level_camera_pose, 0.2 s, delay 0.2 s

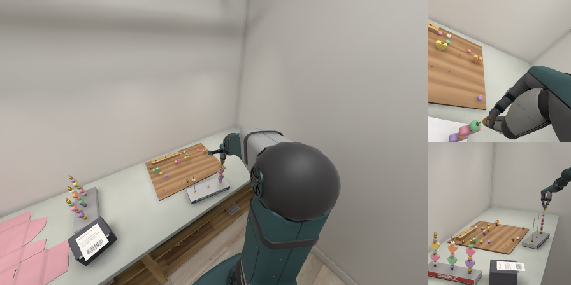R 45 511 566, -6 100 4, -2 -4 100, 0, tips 16 38 124, 17 52 125, 6 45 64. Base. Camera 717, 0 57 82, 100 0 0
R511628391494600504498496600000t500500500i500500500m500500500 B500500500

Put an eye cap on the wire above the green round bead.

R511628392495600504497496600000t502506498i500496499
